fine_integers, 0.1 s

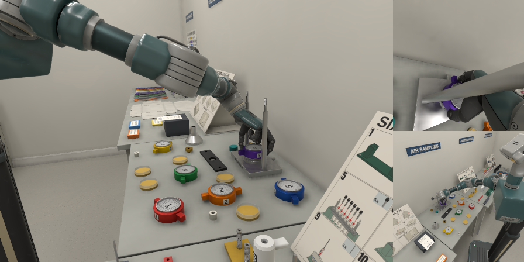R 610 -304 53, -12 -7 -99, 48 -87 0, 68, tips 15 6 124, 24 89 125, 6 89 125, -10 42 56, -22 42 51. Base. Camera -11 -833 388, 56 77 -31, 80 -60 -5
61034,-30413,5334,29994,7744,-2139,6790,1516,624,12420,2430,8909,12535,577,8918,12497,-1048,4208,5618,-2208,4190,5103,0,0,0

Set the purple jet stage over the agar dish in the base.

60981,-30411,4526,29985,7751,-2116,5327,1606,2708,12242,2301,7673,12526,591,7886,12389,-1069,4230,5605,-2155,4151,5125,-6,-3,0
